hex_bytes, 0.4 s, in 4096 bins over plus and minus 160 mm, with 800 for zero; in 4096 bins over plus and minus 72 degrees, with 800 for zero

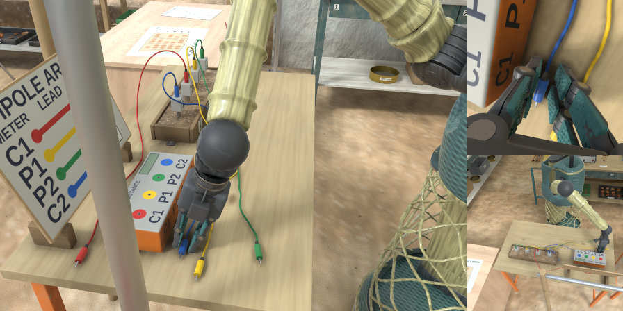R -87 583 571, -31 95 4, 94 31 -13, 20. Camera 606, 0 56 83, 100 0 0

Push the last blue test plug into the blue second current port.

8057F9819800800800FFF
